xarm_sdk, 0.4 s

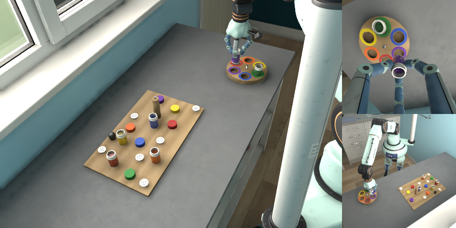R 619 -27 121, 1 0 -100, 9 100 0, 27, tips 0 -22 146, 19 11 146, -19 11 146. Base. Camera -308 482 854, 68 -16 -72, -29 -96 -6
arm.set_servo_cartesian([619.3, -27.1, 120.5, -180.0, 0.5, 175.1])
arm.set_gripper_position(163)
arm.move_thumb(0.0, -22.2, 146.1)
arm.move_index(18.6, 10.5, 146.3)
arm.move_middle(-18.7, 10.6, 146.3)
base.move(0.0, 0.0, 0.0)

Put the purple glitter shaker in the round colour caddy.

arm.set_servo_cartesian([619.4, -27.4, 111.3, -179.6, 0.9, 175.1])
arm.set_gripper_position(76)
arm.move_thumb(0.0, -12.1, 141.9)
arm.move_index(4.5, 3.3, 139.1)
arm.move_middle(-4.8, 3.2, 139.1)
base.move(-0.1, -0.2, 0.0)
